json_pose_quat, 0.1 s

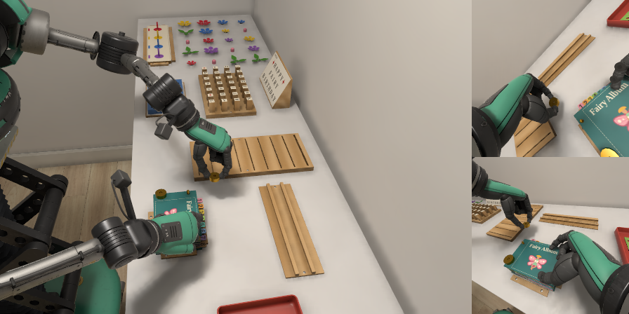R 460 -189 60, -8 67 -74, 99 12 0, 38, tips 18 11 125, 16 84 125, 6 44 72, -10 41 65, -22 39 58. L 546 -58 79, -1 -1 -100, -99 17 0, 8, tips 16 -32 124, 16 -65 125, 6 -45 63, -10 -43 56, -22 -41 51. Base. Camera 502 -804 719, 10 78 -62, 99 -11 2
{"right": {"position": [0.460, -0.189, 0.060], "rotation": [0.270, -0.618, -0.698, -0.242], "gripper": 0.038, "thumb": [0.018, 0.011, 0.125], "index": [0.016, 0.084, 0.125], "middle": [0.006, 0.044, 0.072], "ring": [-0.010, 0.041, 0.065], "little": [-0.022, 0.039, 0.058]}, "left": {"position": [0.546, -0.058, 0.079], "rotation": [0.005, 0.645, -0.764, 0.001], "gripper": 0.008, "thumb": [0.016, -0.032, 0.124], "index": [0.016, -0.065, 0.125], "middle": [0.006, -0.045, 0.063], "ring": [-0.010, -0.043, 0.056], "little": [-0.022, -0.041, 0.051]}, "base": [0.000, 0.000, 0.000]}

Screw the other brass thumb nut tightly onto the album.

{"right": {"position": [0.459, -0.189, 0.056], "rotation": [0.271, -0.619, -0.697, -0.239], "thumb": [0.015, 0.011, 0.125], "index": [0.015, 0.084, 0.125], "little": [-0.021, 0.039, 0.057]}, "left": {"position": [0.511, -0.069, 0.088], "rotation": [0.003, 0.598, -0.802, -0.003], "gripper": 0.000, "thumb": [0.017, -0.045, 0.120], "index": [0.017, -0.052, 0.122], "little": [-0.021, -0.041, 0.051]}}
